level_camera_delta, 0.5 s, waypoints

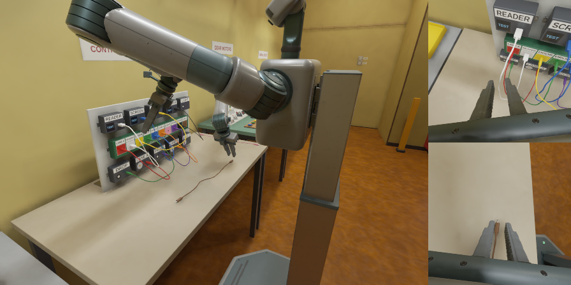R 103 506 1169, 28 87 41, 83 -1 -55, 24. L -274 259 850, -50 86 3, 4 -1 100, 25. Base. Camera 564, 0 35 94, 100 -1 0

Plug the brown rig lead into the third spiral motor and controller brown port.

R500500500 L589642463499427499499 B500500500
